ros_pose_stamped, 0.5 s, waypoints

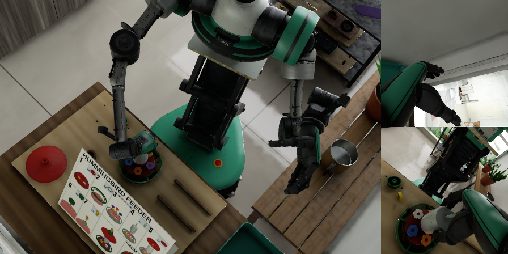R 475 -96 169, 1 -1 -100, -98 18 -1, 49, tips 15 12 124, 24 76 125, 7 77 125, -10 40 61, -21 39 55. L 529 323 673, 83 -55 11, -55 -78 31, 96, tips 15 12 123, 21 -106 124, 4 -106 125, -13 -107 122, -28 -104 102. Base. Camera 1011 224 1628, -43 -13 -89, -47 88 10
right_pose: {position: {x: 0.4749, y: -0.0955, z: 0.1686}, orientation: {x: 0.639, y: -0.769, z: 0.007, w: 0.000}}
right_gripper: {position: 0.0491}
right_thumb: {thumb_x: 0.0151, thumb_y: 0.0124, thumb_z: 0.1244}
right_index: {index_x: 0.0241, index_y: 0.0761, index_z: 0.1254}
right_middle: {middle_x: 0.0069, middle_y: 0.0770, middle_z: 0.1252}
right_ring: {ring_x: -0.0099, ring_y: 0.0404, ring_z: 0.0608}
right_little: {little_x: -0.0210, little_y: 0.0394, little_z: 0.0547}
left_pose: {position: {x: 0.5293, y: 0.3234, z: 0.6731}, orientation: {x: 0.663, y: -0.090, z: 0.670, w: 0.322}}
left_gripper: {position: 0.0960}
left_thumb: {thumb_x: 0.0150, thumb_y: 0.0120, thumb_z: 0.1231}
left_index: {index_x: 0.0211, index_y: -0.1056, index_z: 0.1242}
left_middle: {middle_x: 0.0040, middle_y: -0.1062, middle_z: 0.1253}
left_ring: {ring_x: -0.0126, ring_y: -0.1069, ring_z: 0.1215}
left_little: {little_x: -0.0281, little_y: -0.1044, little_z: 0.1022}
base: {forward: 0.0000, left: 0.0000, turn_left: 0.000}

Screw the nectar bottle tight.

right_pose: {position: {x: 0.4767, y: -0.0931, z: 0.1679}, orientation: {x: 0.137, y: -0.991, z: 0.000, w: -0.001}}
right_gripper: {position: 0.0341}
right_thumb: {thumb_x: 0.0160, thumb_y: 0.0271, thumb_z: 0.1225}
right_index: {index_x: 0.0227, index_y: 0.0676, index_z: 0.1241}
right_middle: {middle_x: 0.0065, middle_y: 0.0683, middle_z: 0.1234}
right_ring: {ring_x: -0.0099, ring_y: 0.0418, ring_z: 0.0567}
right_little: {little_x: -0.0213, little_y: 0.0409, little_z: 0.0516}
left_pose: {position: {x: 0.5297, y: 0.3224, z: 0.6732}, orientation: {x: 0.663, y: -0.090, z: 0.670, w: 0.322}}
